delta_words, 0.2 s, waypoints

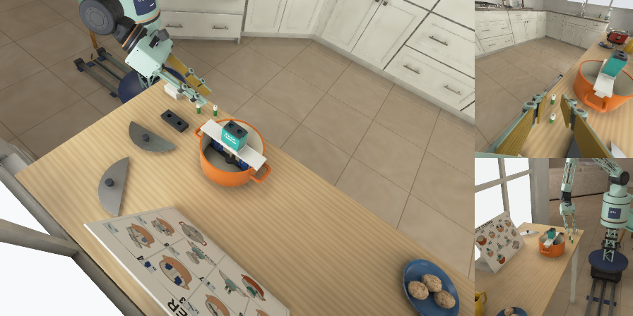R -56 583 581, 75 65 -12, -16 0 -99, 38. Base. Camera 1539, 10 86 50, 99 -12 0

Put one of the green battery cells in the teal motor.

R right 35 down 27 near 5 tipleft 1 B500500500
